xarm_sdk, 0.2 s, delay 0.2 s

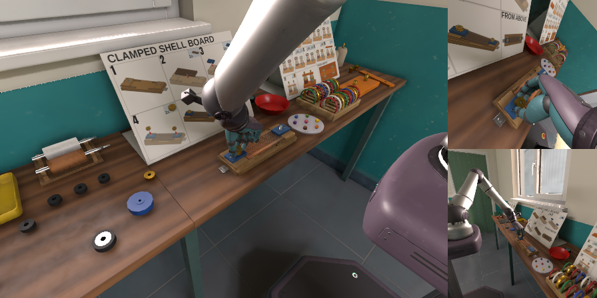R 468 116 52, 1 0 -100, 36 -93 0, 19, tips 15 30 124, 23 63 125, 6 63 125, -10 43 56, -22 42 51. Base. Camera 126 452 446, 59 -50 -64, -63 -77 2
arm.set_servo_cartesian([467.5, 116.1, 51.7, 179.8, -0.7, 20.9])
arm.set_gripper_position(165)
arm.move_thumb(14.7, 29.5, 123.8)
arm.move_index(23.4, 63.2, 124.7)
arm.move_middle(5.6, 63.1, 124.7)
arm.move_ring(-10.0, 43.1, 55.8)
arm.move_little(-21.8, 42.1, 50.9)
base.move(0.0, 0.0, 0.0)

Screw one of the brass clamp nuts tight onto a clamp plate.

arm.set_servo_cartesian([467.7, 115.9, 51.8, 180.0, -0.3, -41.1])
arm.set_gripper_position(30)
arm.move_thumb(17.4, 51.3, 116.3)
arm.move_index(22.4, 55.3, 122.7)
arm.move_middle(5.6, 55.1, 121.7)
arm.move_ring(-10.4, 42.7, 55.7)
arm.move_little(-21.3, 41.8, 51.1)
base.move(-0.1, -0.1, 0.0)
